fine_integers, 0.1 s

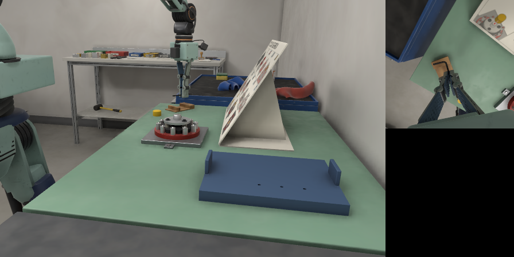R 406 506 919, 1 -1 -100, 75 -66 1, 3. Base. Camera 623 -681 1137, -14 95 -29, 99 15 2
40632,50557,91862,28559,12882,64,311,0,0,0

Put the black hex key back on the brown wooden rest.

40491,51007,89707,28130,14018,47,4,2,1,0
